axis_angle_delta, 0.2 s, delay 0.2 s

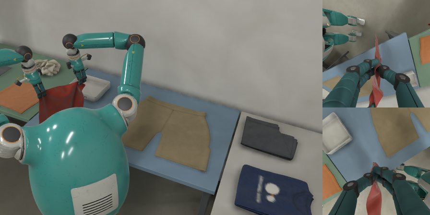R 423 -183 1119, 3 -18 -98, -99 -15 -1, 0, tips 0 -4 146, 12 0 146, -12 4 148. L 392 28 1114, 3 -20 -98, 99 15 0, 0, tips 0 5 146, 12 -1 147, -12 -3 148. Base. Camera -1007 301 2093, 66 -46 -60, -51 -85 9

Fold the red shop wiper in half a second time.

right position: 0.1 0.0 0.0; thumb: 0.0 1.5 -0.8; index: 0.0 -0.9 -0.5; middle: 0.0 -1.4 -0.7
left position: 0.1 0.0 0.0; rotation: 0.44 0.80 0.39 0.1; thumb: 0.0 -1.4 -0.8; index: 0.0 1.1 -0.5; middle: 0.0 1.3 -0.6
base: -1.5 -2.0 3.4
